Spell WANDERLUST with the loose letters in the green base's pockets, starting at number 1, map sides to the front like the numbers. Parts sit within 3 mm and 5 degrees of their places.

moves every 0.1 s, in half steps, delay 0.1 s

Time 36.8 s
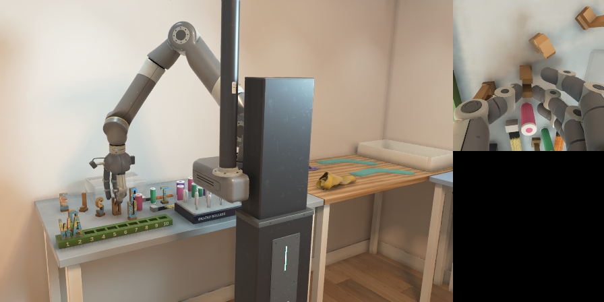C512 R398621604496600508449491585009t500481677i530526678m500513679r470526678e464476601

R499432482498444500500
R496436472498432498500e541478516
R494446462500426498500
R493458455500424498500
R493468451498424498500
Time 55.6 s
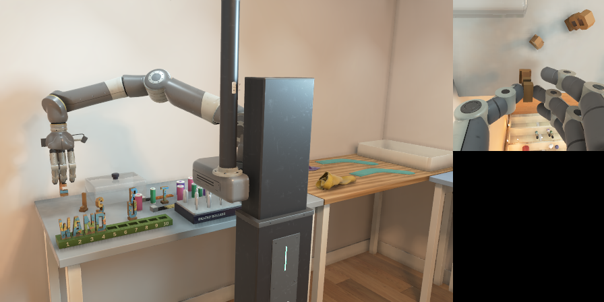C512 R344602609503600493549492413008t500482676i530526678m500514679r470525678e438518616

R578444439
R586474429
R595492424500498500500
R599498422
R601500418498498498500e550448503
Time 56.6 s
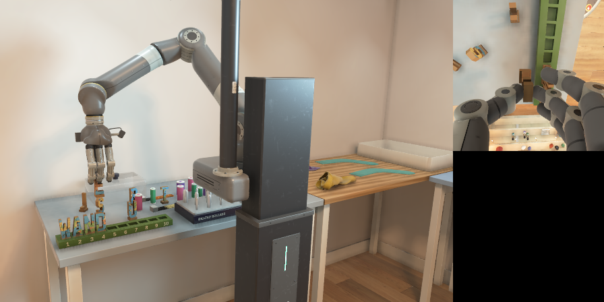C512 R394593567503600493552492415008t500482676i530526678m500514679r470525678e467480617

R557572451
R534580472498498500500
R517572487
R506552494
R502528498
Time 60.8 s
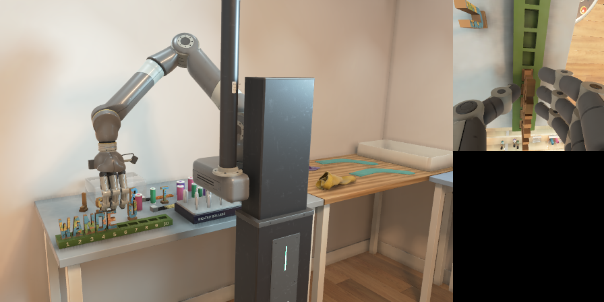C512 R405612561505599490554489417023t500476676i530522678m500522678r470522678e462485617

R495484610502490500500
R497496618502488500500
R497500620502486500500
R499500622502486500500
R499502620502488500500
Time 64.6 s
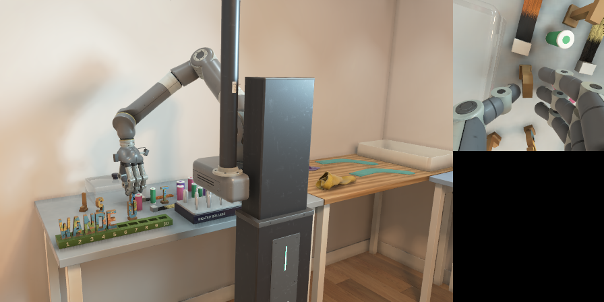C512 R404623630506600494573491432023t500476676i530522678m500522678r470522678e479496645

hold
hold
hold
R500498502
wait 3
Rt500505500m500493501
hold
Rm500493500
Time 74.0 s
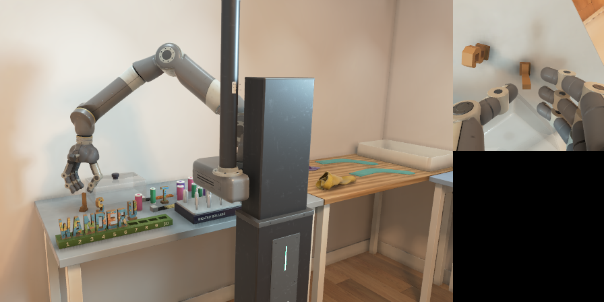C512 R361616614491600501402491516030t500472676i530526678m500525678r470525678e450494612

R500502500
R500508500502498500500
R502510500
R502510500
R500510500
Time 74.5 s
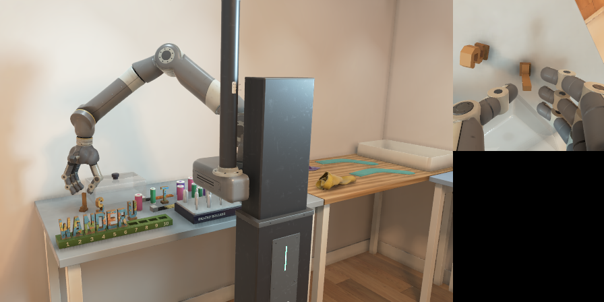C512 R361618614491600502401491515030t500472676i530526678m500525678r470525678e450494612

R500512500
R500512500
R502512500
R500510500
R500510500
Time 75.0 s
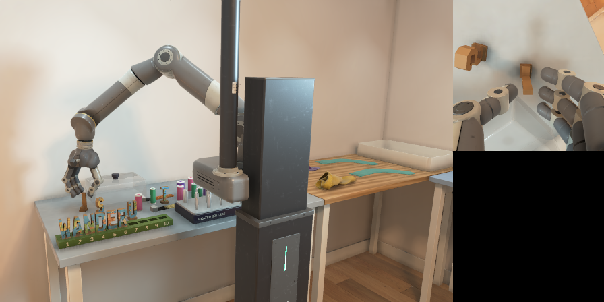C512 R362621614491600502401491515030t500472676i530526678m500525678r470525678e449496612

R500508500
hold
hold
Rt500503500m500495500
Rt500509500m500494501
Rm500494501
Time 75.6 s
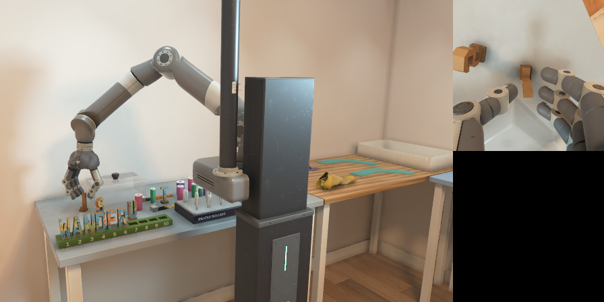C512 R361622614491600502401491515029t500472676i530526678m500525678r470525678e448497612

Rm500493500
Rm500492499
hold
Rt500501500m500496500
Rt500502500m500495500
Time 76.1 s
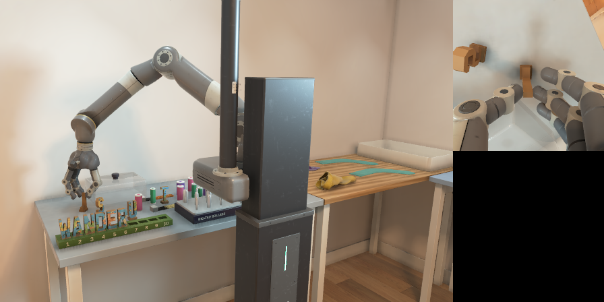C512 R361622614491600502401491515012t500480676i530526678m500515678r470525678e448497612

Rt500504500m500493499
Rt500505500m500491498
Rt500506500m500491497
Rt500506499m500490496
R500496500t500507498
R500476500500496500500
R500450500500488500500
R502418498500472500500
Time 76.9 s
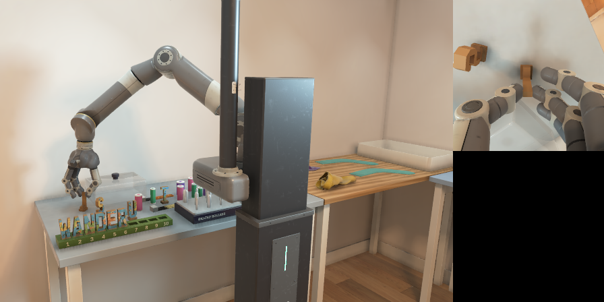C512 R361620614491600502401491514009t500481677i530526678m500514679r470525678e449496612

R508398496500456500500
R525394483500444500500
R544404467498438498500
R559426449500434498500e560450504
R570450442500430498500
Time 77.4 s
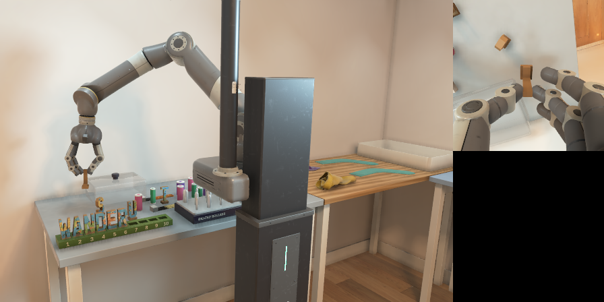C512 R367595610491600498405491471009t500481677i530526678m500514679r470525678e461483612

R578470439500428498500
R580480435500426498500
R582490433500426498500
R582498435500428498500
R582504435500428498500
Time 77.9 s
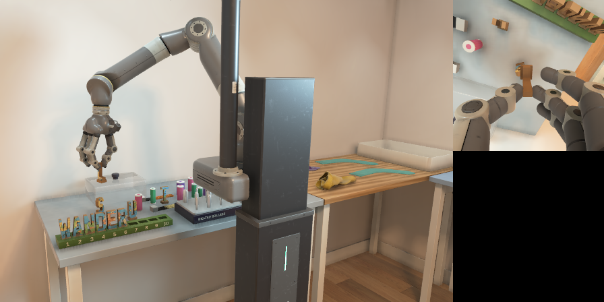C512 R387586593494600494445492417009t500481677i530526678m500514679r470525678e477471611

R582510435498428498500
R580522433498428498500
R580534435500430498500
R572554440500434498500
R561572448500440500500
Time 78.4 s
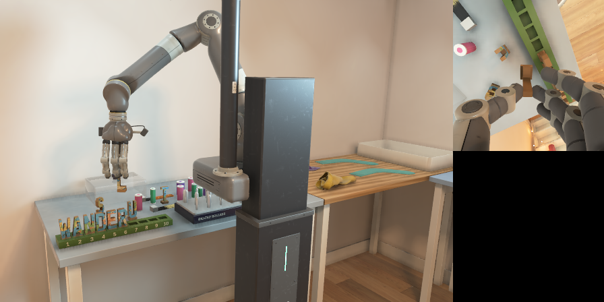C512 R409591574500600493510493401009t500481677i530526678m500514679r470525678e486466608

R540584466498450500500
R521584483498460500500
R508570494500476500500
R502548498500490500500
R502524500
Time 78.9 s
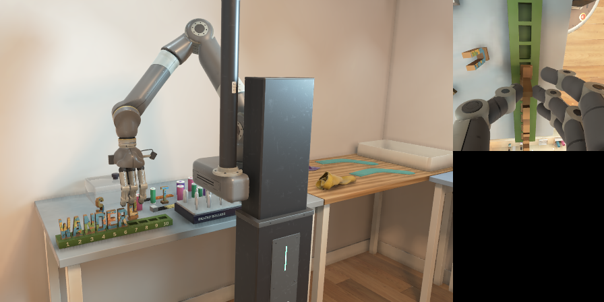C512 R419612566503600493550493414009t500481677i530526678m500514679r470525678e474474612

R500506502500500500500
hold
hold
hold
R500502500502500500500
R500502498504500502500
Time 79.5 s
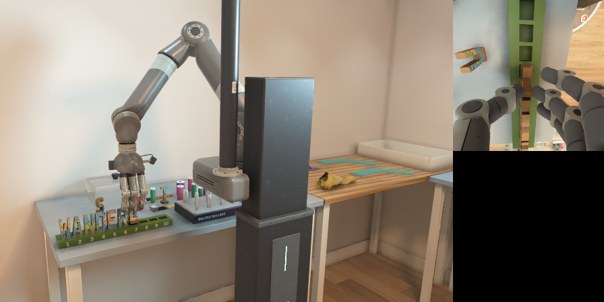C512 R419615566503600493551492415009t500481677i530526678m500514679r470525678e472475613

R498506498
R498508498502500500500
R498510500
R498512500
R500512500
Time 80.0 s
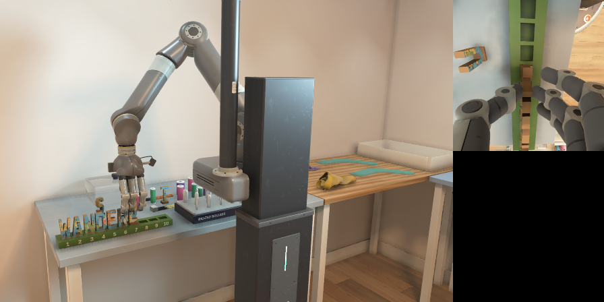C512 R418617566503600495552495414009t500481677i530526678m500514679r470525678e470476611

R502510500
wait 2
Rt500500499m500499499
hold
Rt500499500i500501500m500501500r500501500
Rt500498500i500503500m500501500r500503500
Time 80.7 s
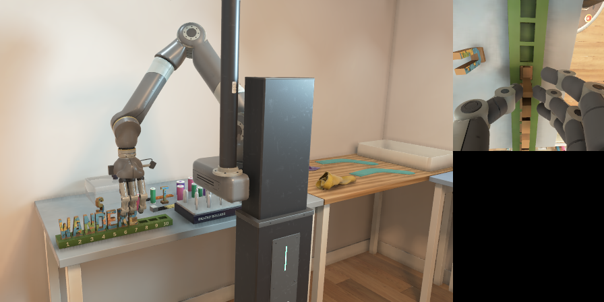C512 R419619566503600495551495414012t500480677i530526678m500515679r470525678e468477611

Rt500497500i500504500m500503500r500504500
R500498502t500496500i500505500m500504500r500505500
R500482504t500492499i500505500m500511499r500505500
R497464512t500494499i500501500m500509499r500501500
R496454536498496500500i500498500r500498500
R494456564498492498500i500495500r500495500
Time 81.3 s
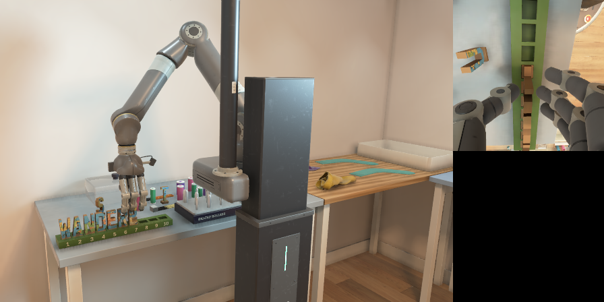C512 R418615567502600495551495414027t500473676i530532678m500524678r470531678e471475611

R493474586498490498500i500495500r500495500
R490496592496490498500
R491516582496492496500
R494526564498494498500
R498532538
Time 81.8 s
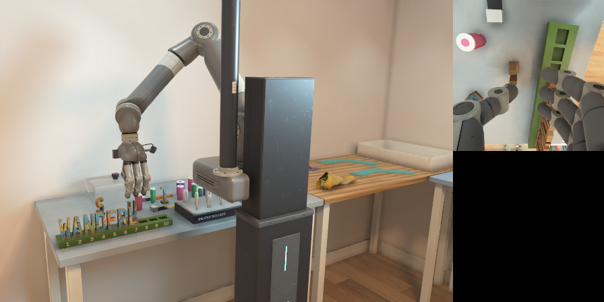C512 R417610588505600492558491419031t500472676i530526678m500526678r470526678e481476623

R499528518502498500500
R500518506
hold
hold
hold
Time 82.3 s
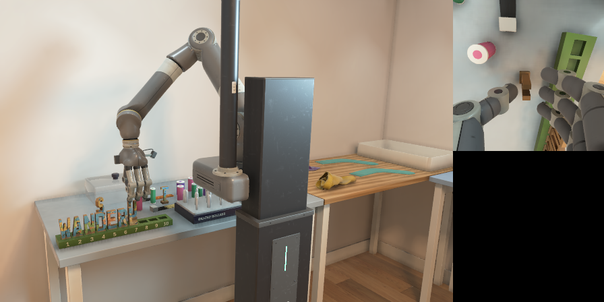C512 R416616593506600493560491421031t500472676i530526678m500526678r470526678e478479626

hold
R500504500
R500510500
R498512498
R498510498
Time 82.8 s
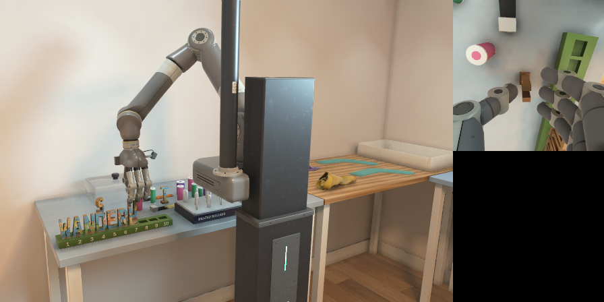C512 R416618593505600493560491420031t500472676i530526678m500526678r470526678e478480626

R500510500
R500510500
R500512500
R500512500
R500510500
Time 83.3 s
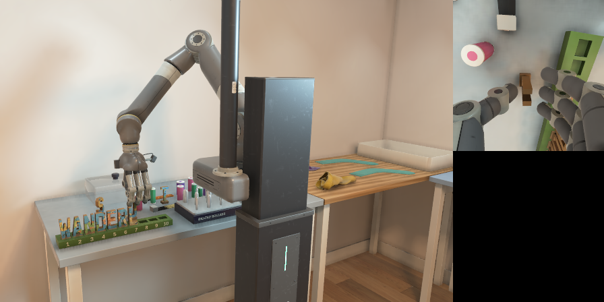C512 R416621593505600493560491420031t500472676i530526678m500526678r470526678e476481627

R500508500
R500506500
R502502500500502500500
hold
hold
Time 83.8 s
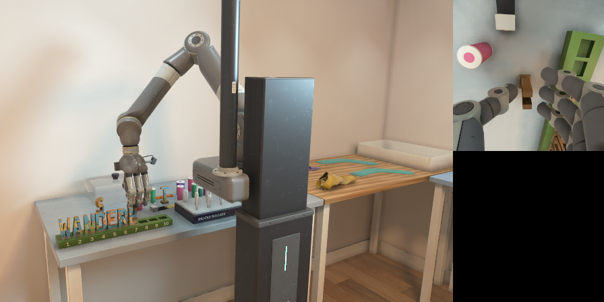C512 R416622593505600493559491420031t500472676i530526678m500526678r470526678e474482627

Rt500509500m500493501
Rm500494501
Rt500508500m500493501
Rm500491499
Rm500492499
hold
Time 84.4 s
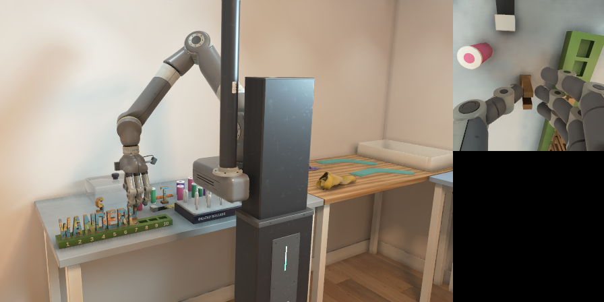C512 R416622593505600493559491420015t500480676i530526678m500518679r470526678e474482627

Rt500501500m500495499
Rt500502500m500493498
Rt500504500m500492498
Rm500491497
Rt500506499m500491497
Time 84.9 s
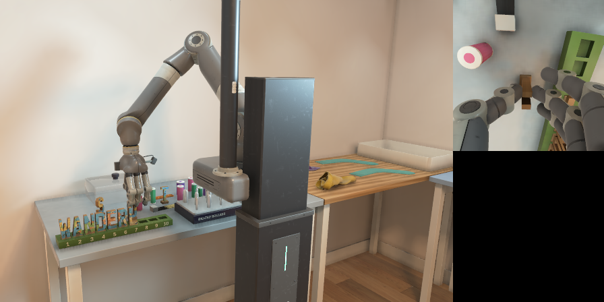C512 R416622593505600493559491420010t500480677i530526678m500513679r470526678e475482627

Rt500507498m500491496
R500498500
R500482498
R504462494
R515440483500502500500
R528432468500504502500e552456473
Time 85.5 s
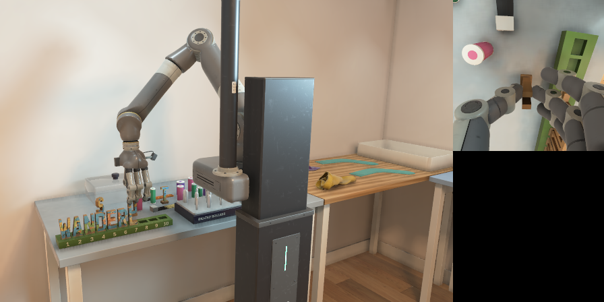C512 R417616592505600493559491420009t500481677i530526678m500513679r470526678e477480626

R545452447502504502500
R558480431502504500500
R554506433500504500500
R541524448498504500500
R526532471
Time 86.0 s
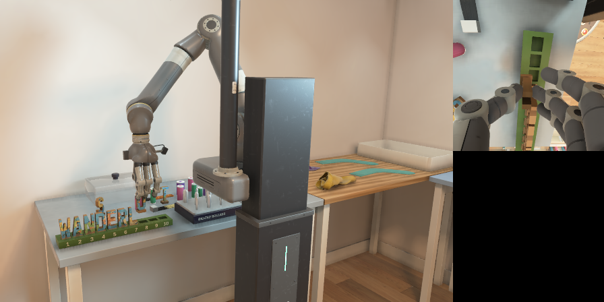C512 R429610577503600494556493417009t500481677i530526678m500513679r470526678e486469615

R511532489
R504520496
R502506498500500500500
hold
R500498500
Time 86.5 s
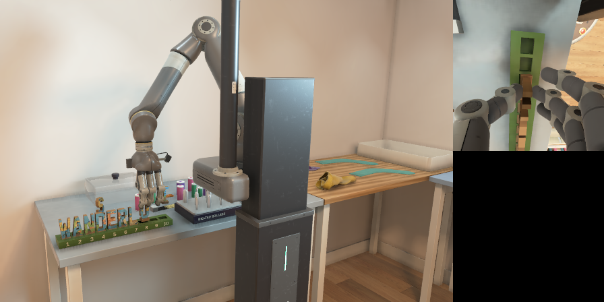C512 R432615574504600494555493417009t500481677i530526678m500513679r470526678e482471614

hold
R500500500502502502500
R500500500504504504500
R500502498504504504500
R498506498
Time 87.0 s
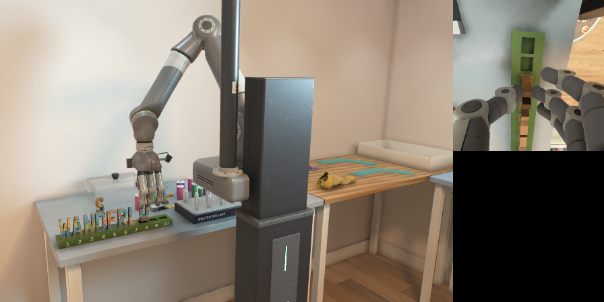C512 R431615574501600495554495416009t500481677i530526678m500513679r470526678e482470613

R498508500
R496510500
R498510498
R500510498
R502510500
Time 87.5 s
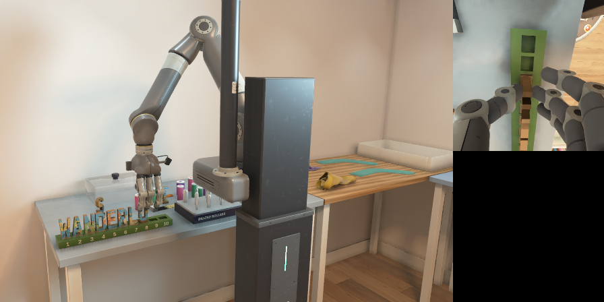C512 R431617573501600496553496416009t500481677i530526678m500513679r470526678e480470612

R502508500
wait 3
Rt500500499m500499500
Rt500499500m500499500
Rt500498500i500502500m500501500r500502500
Rt500498500i500503500m500503500r500503500
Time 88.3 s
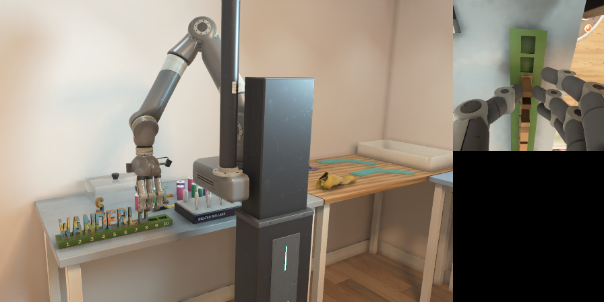C512 R431619573501600496553496416011t500480677i530526678m500514679r470526678e479471612

Rt500496500i500505500m500504500r500505500
R500498502t500492499i500506500m500510499r500506500
R494482504500498500500i500502500m500510499r500502500
R483464509500494500500t500496499i500499500m500507499r500499500
R459458522500486500500i500495500r500495500
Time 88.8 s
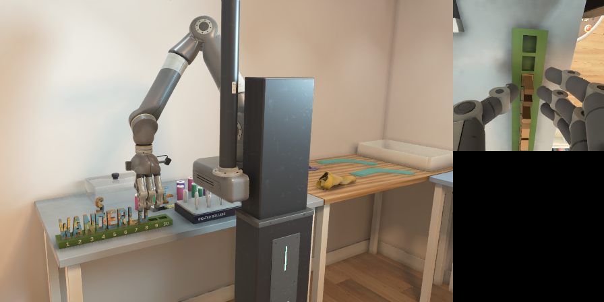C512 R430616574501600496555496416028t500473676i530532678m500524678r470531678e480471612

R434462534498478498500i500494500m500501500r500495500
R413476543498468496500i500496500
R403488550498462498500
R401496550498460498500
R401500550500458498500
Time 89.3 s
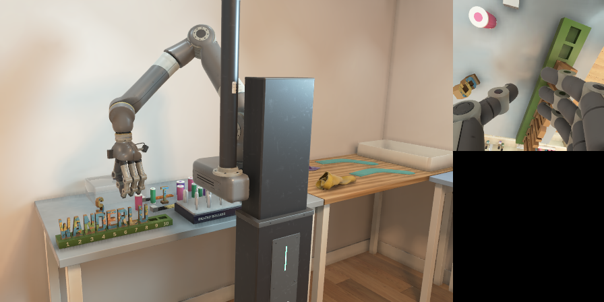C512 R409609585504600495575493434030t500472676i530526678m500525678r470526678e477477622

R403504550500460498500
R407508549500464498500
R421516541502472500500
R438526530502480502500
R461530518502488502500
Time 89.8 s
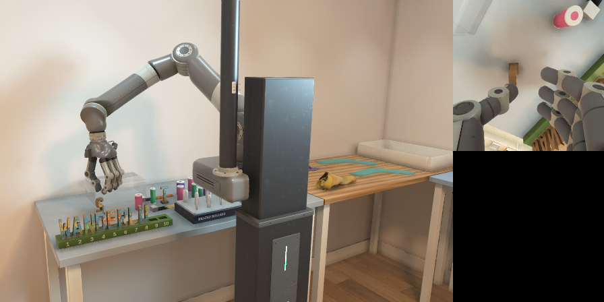C512 R385611598509600496592490462030t500472676i530526678m500525678r470526678e462493628

R481530509
R494518502
hold
hold
hold
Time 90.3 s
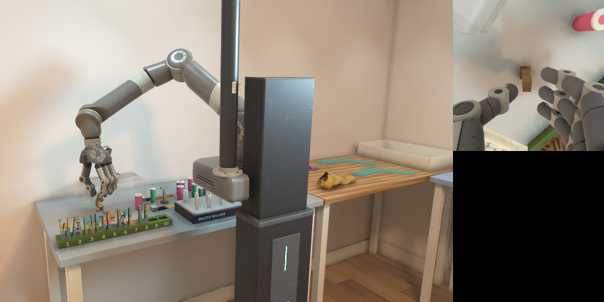C512 R381616600508600497593491465030t500472676i530526678m500525678r470526678e457499628

R500502500
R500508500
R500510498500502500500
R502510498
R502510500
R500512502
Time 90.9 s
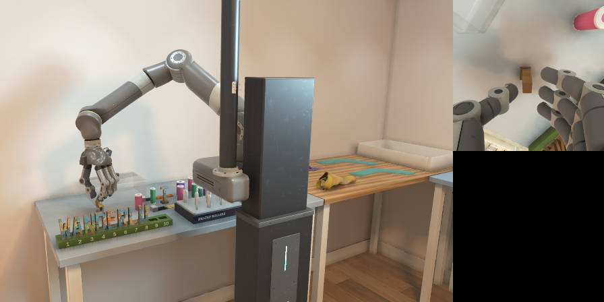C512 R381618600508600497593491464030t500472676i530526678m500525678r470526678e457499628

R500512500
R500510500
R500510500
R500510500
hold
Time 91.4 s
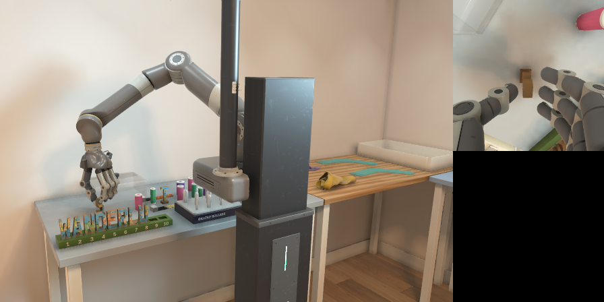C512 R381621600508600497593492464030t500472676i530526678m500525678r470526678e456501629

hold
hold
R500500500t500511500m500494501
hold
Rm500493501
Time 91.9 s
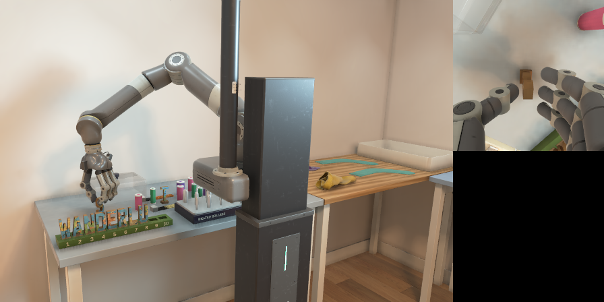C512 R381622600508600497593492464024t500476676i530526678m500523679r470526678e455501629

Rm500492499
Rm500492499
hold
Rt500502500m500491498
Rt500504500m500490498
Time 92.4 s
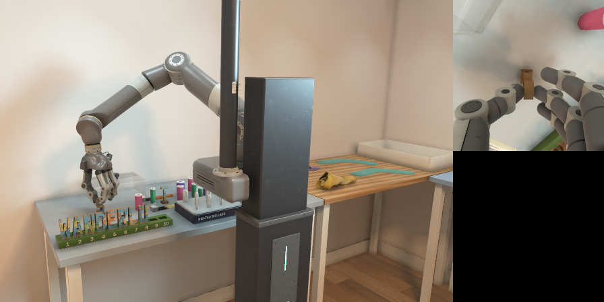C512 R381622600508600497593492464011t500482676i530526678m500516679r470526678e455501629

Rt500505499m500490497
Rt500507498m500489496
Rt500508497m500488495
Rt500510496
R502498500
R504480500500502500500
R508456502500506500500
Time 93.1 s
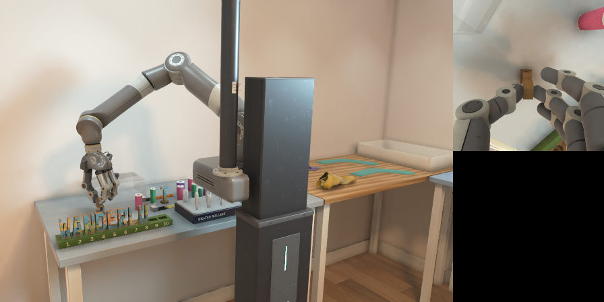C512 R381622600508600497593491464009t500482676i530526678m500515679r470526678e456501629

R531438510500512500500
R557434517500518500500
R585450521500524500500e581438515
R607476520500528500500
R616492509498532500500
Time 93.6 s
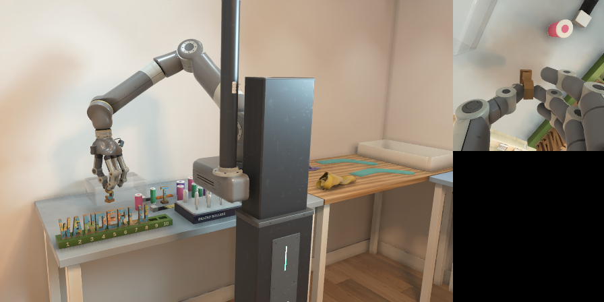C512 R393608603507600496587492452009t500483676i530526678m500515679r470526678e469488630

R615498491498534500500
R608500464500534500500
R600500442500534498500
R585498423500532498500
R571502416500526500500
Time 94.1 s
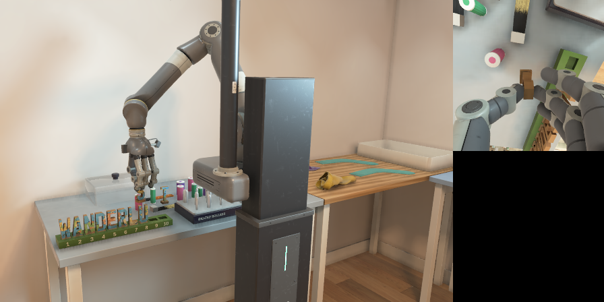C512 R423607597504600495568493427009t500483676i530526678m500515679r470526678e490472623

R555514423498520500500
R540524438498514498500
R520532461498508498500
R507534482
R502520494
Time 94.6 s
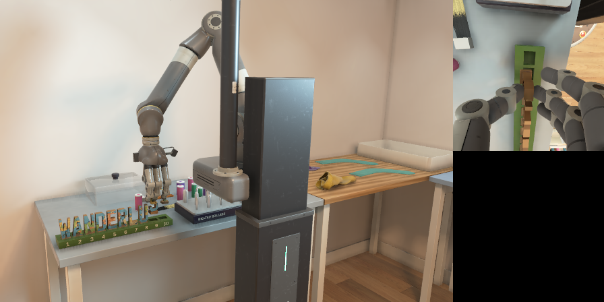C512 R437612578503600494553494416009t500483676i530526678m500515679r470526678e490466612

hold
R500500500
R500500500
hold
R498500502496500498500
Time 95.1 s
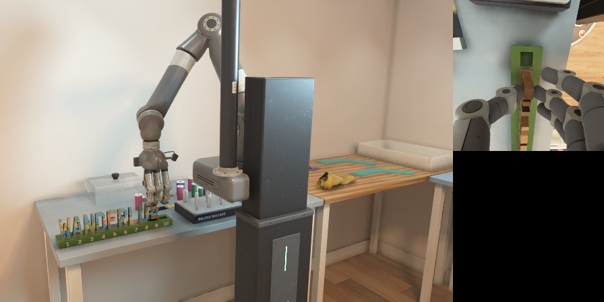C512 R437615578503600494553493416009t500483676i530526678m500515679r470526678e487468613

R498504502494500496500
R496508500
R496510498
R498510496
R500510500
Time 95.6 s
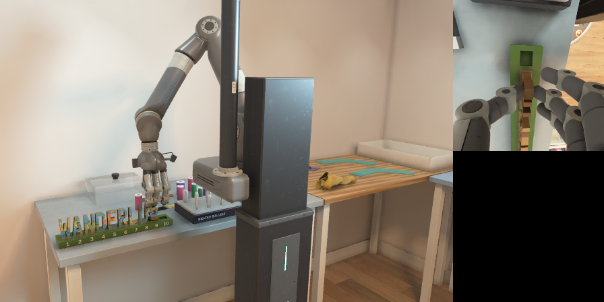C512 R436616578505599491553490416009t500483676i530526678m500515679r470526678e485470616

R502510502
R502510500
hold
hold
hold
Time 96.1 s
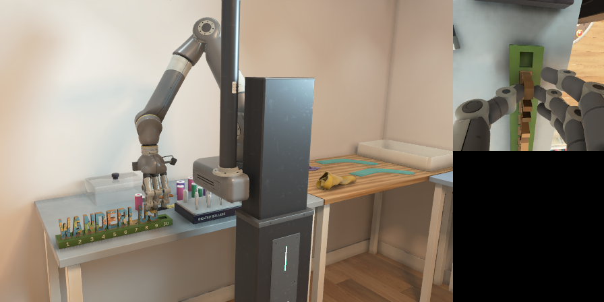C512 R436619577505599491553490416009t500483676i530526678m500515679r470526678e483471617

Rt500501500m500499499
Rt500500499m500499500
Rt500498500i500502500m500501500r500502500
Rt500497500i500503500m500502500r500503500
Rt500496500i500505500m500503499r500505500
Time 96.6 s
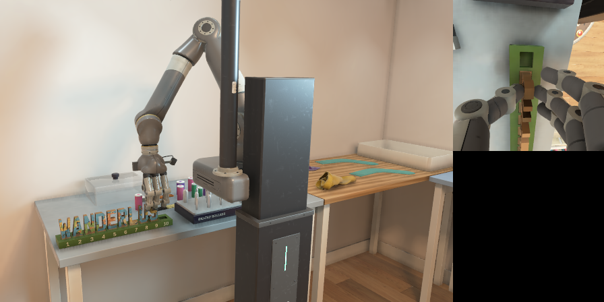C512 R436619578505599491553490416012t500481676i530526678m500516680r470526678e483471617

R500496502t500491500i500506500m500509499r500506500
R500480508i500503500m500509499r500503500
R499464520i500499500r500499500
R501458550500502500500i500495500m500503499r500495500
R501462580i500494500r500494500
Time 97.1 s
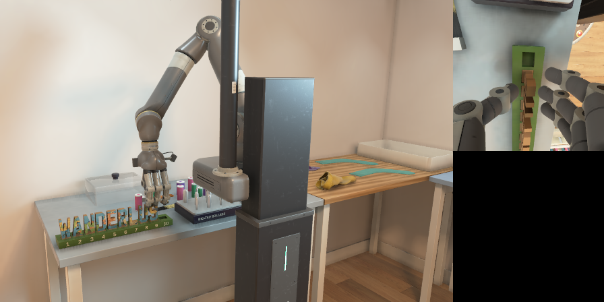C512 R436614580505599491553490416029t500473676i530531678m500525678r470531678e487469617

R500476604500502500500
R499490616
R499496618502502500500
R501500618502504500500m500499500
R501502616
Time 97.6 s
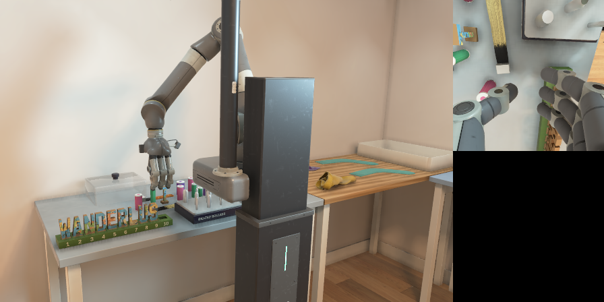C512 R437608607505599491552490415031t500472676i530526678m500526678r470526678e502469624

R501506614502502500500
R500516598
R501526576502502500500
R501532546
R499530522
